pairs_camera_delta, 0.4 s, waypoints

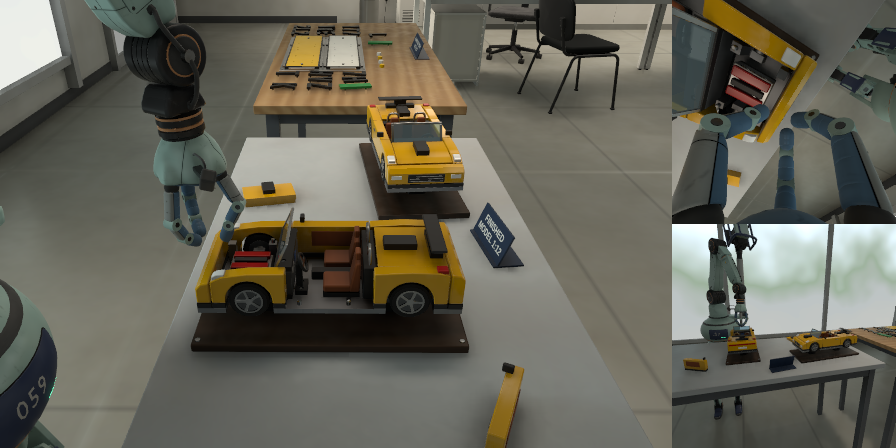R -186 13 807, 8 87 48, -100 6 7, 24, tips 0 -28 147, 12 10 144, -11 10 144. Base. Camera 550, 0 -87 -49

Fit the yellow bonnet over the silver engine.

position x=+2 y=-26 z=+17 rotation rx=+0.3 ry=+8.0 rz=+4.4 grip=+15 thumb thumb_x=+0 thumb_y=+0 thumb_z=-1 index index_x=+12 index_y=+4 index_z=+2 middle middle_x=-13 middle_y=+4 middle_z=+2
